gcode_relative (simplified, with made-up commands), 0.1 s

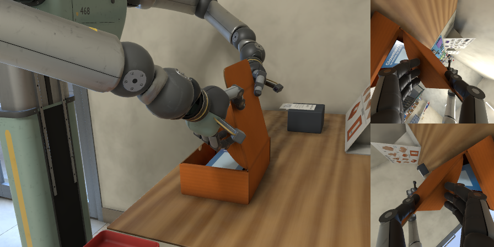R 485 -83 939, 17 89 -41, -48 -29 -83, 51, tips 0 -36 145, 23 33 146, 0 33 147, -23 33 147. L 492 108 935, 17 -90 -41, 48 -29 83, 51, tips 0 36 145, 23 -33 147, 0 -33 147, -23 -33 147. Base. Camera 662 -759 1135, -37 89 -28, 93 37 -5

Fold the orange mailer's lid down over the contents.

T1 G91 G1 X-2.9 Y0.0 Z-0.9 A0.1 B-1.4 C-0.2 S49.0
T1 M100 (thumb) 0.0 1.3 0.3
T2 G91 G1 X-2.9 Y0.1 Z-1.4 A0.1 B-1.4 C0.0 S48.2
T2 M100 (thumb) 0.0 -1.1 0.1
